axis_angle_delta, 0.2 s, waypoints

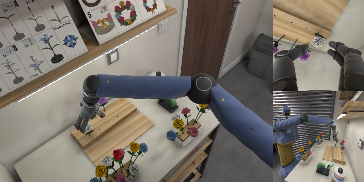R 968 291 181, 25 21 -95, -52 85 5, 63, tips 0 -44 177, 15 42 178, -15 42 178. Base. Camera 175 380 1156, 62 -31 -72, -50 -86 -6

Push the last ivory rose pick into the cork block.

position: 0.2 0.1 -0.5; rotation: 0.31 -0.95 0.09 0.3; gripper: 6.3; thumb: 0.0 0.0 0.0; index: 0.0 0.0 0.0; middle: 0.0 0.0 0.0
base: 0.0 0.0 0.0
